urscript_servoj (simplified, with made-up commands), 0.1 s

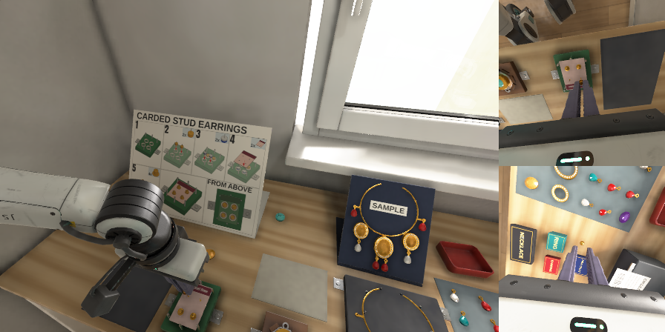R joints 107 124 -103 101 -99 93 -98, 173 -638 60, 0 0 -100, 97 -23 0, 20. L joints 107 32 -115 123 -94 66 -112, 376 95 64, 12 -5 -99, 39 92 0, 7. Torso joints 282. Base. Camera 157 -10 516, 80 -9 -60, -11 -99 0
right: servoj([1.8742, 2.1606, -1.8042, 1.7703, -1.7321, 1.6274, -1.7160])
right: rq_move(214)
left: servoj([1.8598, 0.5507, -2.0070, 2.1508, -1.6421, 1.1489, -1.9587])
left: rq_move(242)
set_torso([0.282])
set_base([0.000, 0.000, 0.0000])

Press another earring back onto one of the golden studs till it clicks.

left: servoj([1.8337, 0.5418, -2.0229, 2.1450, -1.6790, 1.1330, -1.9434])
left: rq_move(255)
set_base([0.000, 0.000, 0.0001])
